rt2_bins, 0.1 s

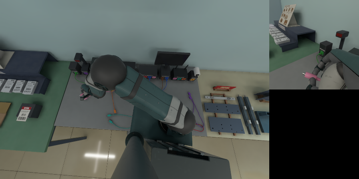R 178 599 174, -36 50 -79, 81 59 0, 1, tips 18 34 106, 19 56 108, 6 45 63. Base. Head 9 69. Camera -5 181 903, 36 5 -93, 15 -99 0

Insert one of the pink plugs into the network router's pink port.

0 129 127 134 128 128 128 255 128 126 129 128 129 129 128 128 128 128 128 128 128 128
